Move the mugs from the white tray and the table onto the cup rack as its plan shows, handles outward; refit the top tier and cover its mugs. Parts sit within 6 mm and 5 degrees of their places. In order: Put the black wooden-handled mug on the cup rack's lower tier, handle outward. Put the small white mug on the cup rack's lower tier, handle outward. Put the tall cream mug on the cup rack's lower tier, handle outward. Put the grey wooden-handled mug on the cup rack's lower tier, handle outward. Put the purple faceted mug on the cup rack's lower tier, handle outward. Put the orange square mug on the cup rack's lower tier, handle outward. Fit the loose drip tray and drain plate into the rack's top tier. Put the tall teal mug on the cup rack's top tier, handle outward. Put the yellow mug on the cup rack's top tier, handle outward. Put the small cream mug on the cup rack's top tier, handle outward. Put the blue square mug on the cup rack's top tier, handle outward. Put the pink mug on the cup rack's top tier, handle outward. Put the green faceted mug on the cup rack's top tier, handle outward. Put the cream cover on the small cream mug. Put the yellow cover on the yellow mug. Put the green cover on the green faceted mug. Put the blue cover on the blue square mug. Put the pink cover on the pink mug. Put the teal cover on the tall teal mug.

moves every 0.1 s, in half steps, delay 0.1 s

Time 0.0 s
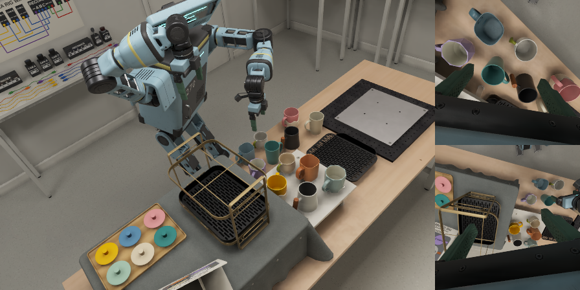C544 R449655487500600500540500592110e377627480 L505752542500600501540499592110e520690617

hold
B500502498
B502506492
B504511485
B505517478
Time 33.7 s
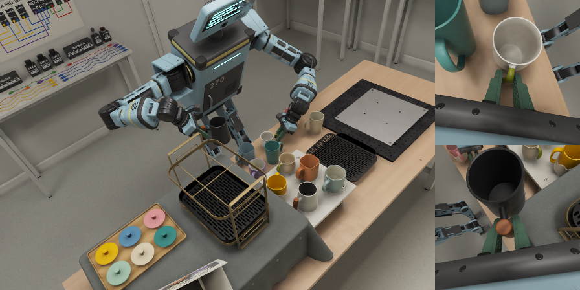C544 R449720497554582517531500405018e352696517 L525796556444582490482500598018e575742635

R436500564502466501500 L524432515499492502500
R429500571502462501500e461508546 L539422525500488503500
R433500567502464501500e465514544 L554416538502482501500
R445500556500470500500 L565414544500478500500
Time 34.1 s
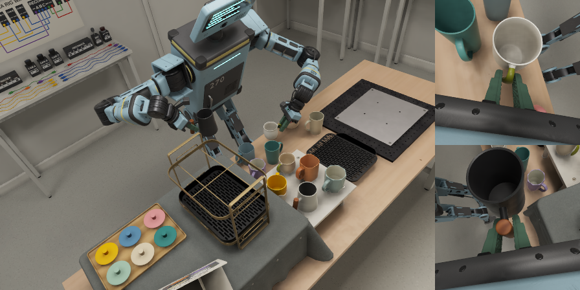C544 R435720511548583530553500416018e344697526 L532781561445582486475500597018e580737641

R462500539500478500500 L571414546500478500500
R477500525502486501500 L574416549502478501500
R489498509 L575416548502476501500
L575414548502474501500
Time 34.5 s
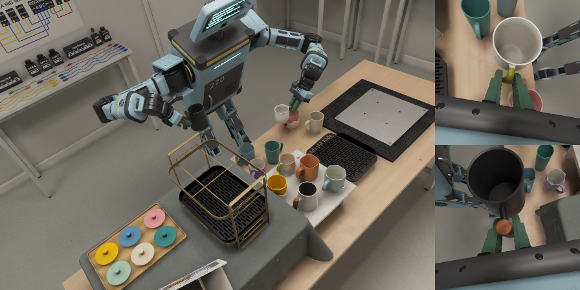C544 R428720519543583536565500424018e340699532 L547762571448582476458500591018e586726658

R500500500 L574416549500476500500
L572416548500478500500
L563426543500480500500
L553440534500482500500
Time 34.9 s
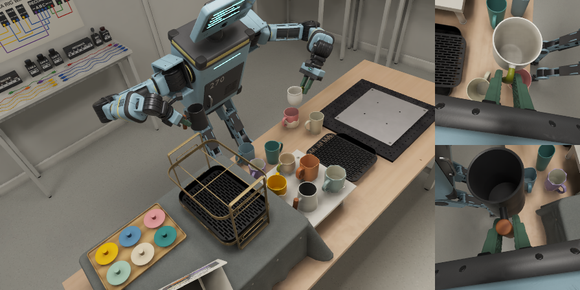C544 R428720519543583537565500424018e340699532 L564742583454582466441500581018e587713676

L538460524502488501500
L524472515500492500500
L510488506
hold
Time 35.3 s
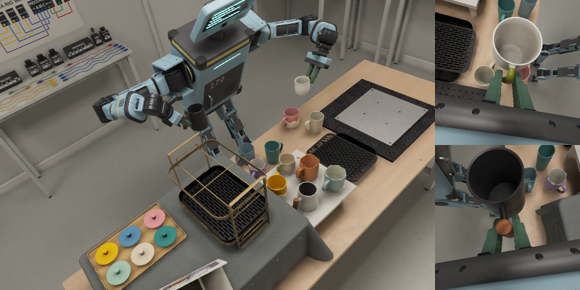C544 R428720519542583537565500424018e340699532 L570736586457582463436500577018e587710680

hold
L500500500
B500499500
B501496500
B502493500
B503491501
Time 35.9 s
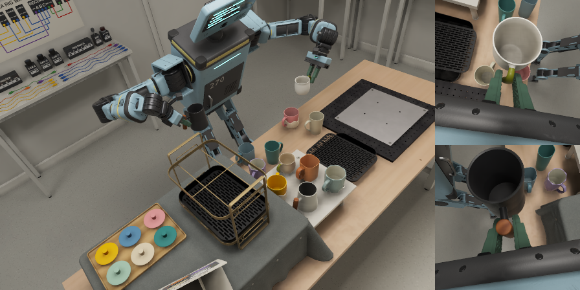C544 R427720518542583536565500424018e339699532 L570736586457582463436500577018e586710680

B504488501
B505485501
B506483500
B507481501
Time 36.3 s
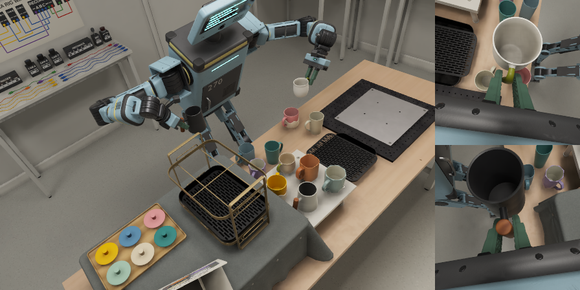C544 R425720514542583536565500424018e337699527 L567736582457582463436500577018e583710676

B507478501
B508476501
B509474501
B509472501
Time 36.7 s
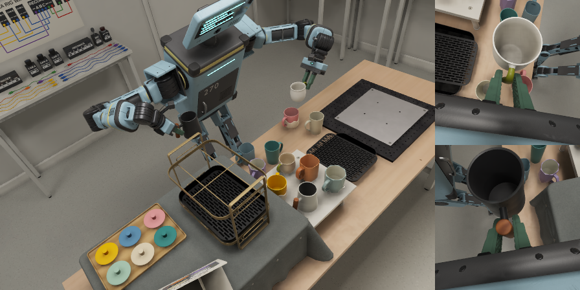C544 R420720505542583537565500424018e332699518 L562736573457582463435500576018e578710668

B510470501
B511468502
B511467502
B511466502
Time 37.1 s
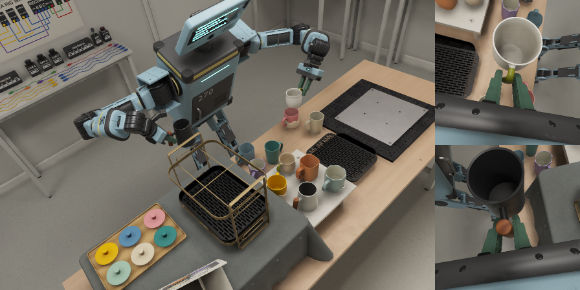C544 R413720493542583537566500425018e325699506 L555735562457582463435500576018e571710656

B512464501
B513463502
B513462502
B513461502
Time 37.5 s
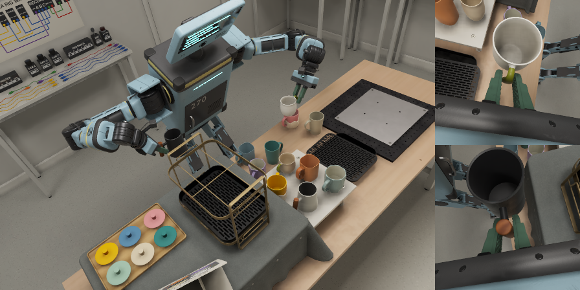C544 R405720479542583537566500425018e317699491 L547735549457582463435500576018e562710643

B513460501
B513460502
B513461502
B513461502
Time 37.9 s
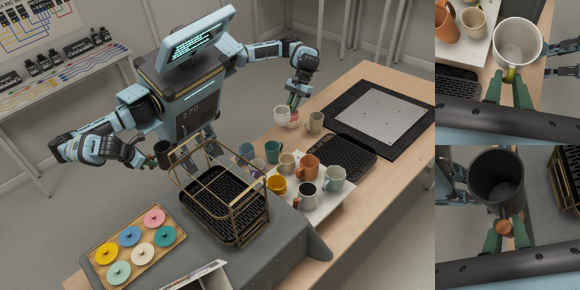C544 R397720463542583537566500425018e308699475 L538735534457582463434500575018e553710628

B513460502
B513461502
B513461502
B513462501
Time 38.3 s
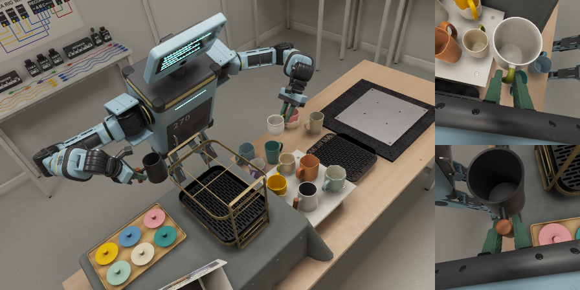C544 R387720446542583538567500426018e298699455 L528735517458582462434500575018e541710610

B513463501
B512464502
B511466502
B511467502
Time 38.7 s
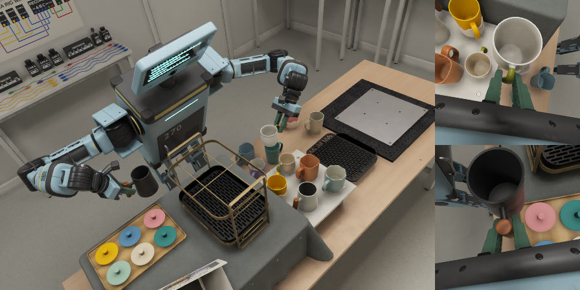C544 R380720432541583538567500426018e292699443 L521736504458582462433500575018e534710599

B511468501
B510470501
B509472501
B508474501
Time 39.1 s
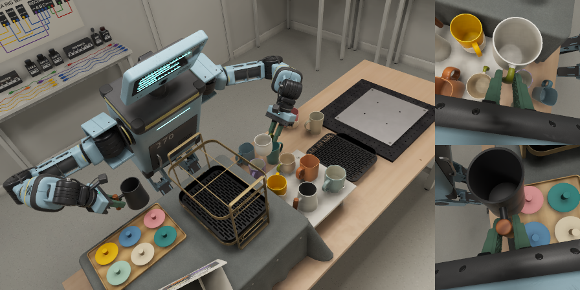C544 R373720419541583538568500426018e285699430 L513736492458582462433500574018e527710587

R500498503 B508476501
B507479501
B507481501
L501500501 B506483501
